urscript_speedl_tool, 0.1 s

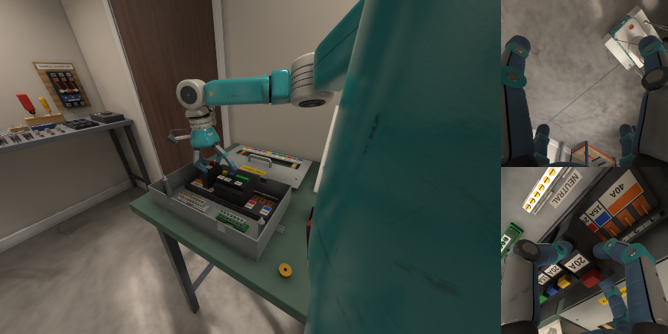R -126 265 462, 9 100 -4, 50 -1 86, 40, tips 0 -25 121, 21 0 122, 0 29 122, -93 0 110. L -470 -80 -70, 0 100 0, 50 0 87, 126, tips 0 73 123, 73 0 123, 0 -73 123, -73 0 123. Base. Head -60 30. Camera 367, 0 50 87, 100 0 0

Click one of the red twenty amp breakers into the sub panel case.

speedl(in_tool([0.021, -0.006, 0.039, 0.00, 0.00, 0.00]), a=5) # right
rq_move(203) # right
set_thumb([0.000, 0.000, 0.000]) # right
set_index([0.000, 0.000, 0.000]) # right
set_middle([0.000, 0.000, 0.000]) # right
set_ring([0.000, 0.000, 0.000]) # right
speedl(in_tool([0.000, 0.000, 0.000, 0.00, 0.00, 0.00]), a=5) # left
rq_move(0) # left
set_thumb([0.000, 0.000, 0.000]) # left
set_index([0.000, 0.000, 0.000]) # left
set_middle([0.000, 0.000, 0.000]) # left
set_ring([0.000, 0.000, 0.000]) # left
set_base([0.000, 0.000, 0.00])
set_head([0.00, 0.00])
